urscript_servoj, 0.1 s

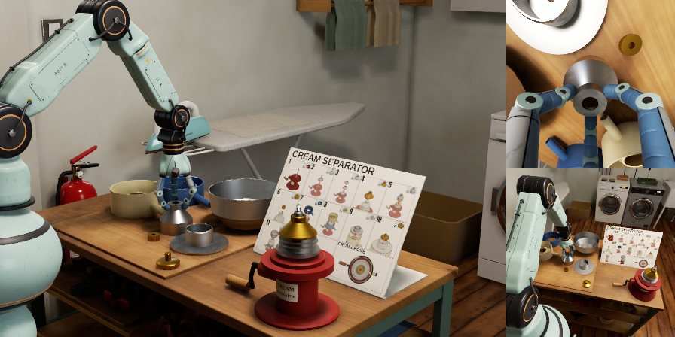R joints -3 42 100 -1 32 -110, 508 24 93, 1 0 -100, -40 92 -1, 40, tips 0 -29 147, 24 14 147, -24 14 147. Torso joints 312. Base. Camera -715 -1511 721, 68 68 -26, 71 -71 0
servoj([-0.0486, 0.7404, 1.7513, -0.0152, 0.5550, -1.9245])
rq_move(183)
set_thumb([0.000, -0.029, 0.147])
set_index([0.024, 0.014, 0.147])
set_middle([-0.024, 0.014, 0.147])
set_torso([0.312])
set_base([0.000, 0.000, 0.0000])

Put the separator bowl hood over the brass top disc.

servoj([-0.0457, 0.7246, 1.7561, -0.0140, 0.5652, -1.9286])
rq_move(212)
set_thumb([0.000, -0.016, 0.142])
set_index([0.012, 0.007, 0.141])
set_middle([-0.008, 0.005, 0.140])
